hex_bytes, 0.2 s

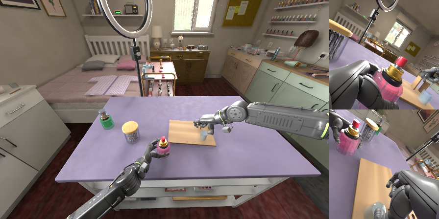R 196 440 376, -2 100 0, -78 -2 62, 31, tips 13 9 91, 13 70 91, 5 37 62, -8 33 56, -18 33 50. L 1 473 302, 91 23 35, 33 11 -94, 56, tips 13 -5 104, 17 -73 105, 3 -73 105, -11 -73 102, -24 -70 92. Base. Camera 520, 0 62 78, 100 0 0

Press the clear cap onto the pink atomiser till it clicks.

7BB7DF88481A7FE7C19D08008008008008008008008008008008008008008008008008008008008008007DD800800800800800800800800800800800800800800800800800800
